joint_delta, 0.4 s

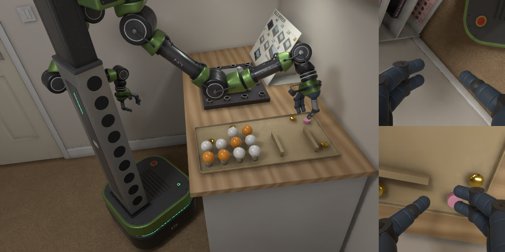R joints 46 38 76 -35 -94 -125, 466 -707 885, 0 2 -100, 35 94 1, 30, tips 0 -24 146, 12 23 147, -12 23 147. L joints -1 -51 132 0 -97 1, 164 219 682, 39 0 -92, -92 0 -39, 46, tips 0 32 145, 12 -31 147, -12 -30 147. Torso joints 532. Base. Camera -439 -1171 1594, 46 65 -61, 75 -65 -12

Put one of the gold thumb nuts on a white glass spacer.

R591626234492607598501t500500500i500499500m500500500 L502500500499500498501t500501500i500500500m500500500
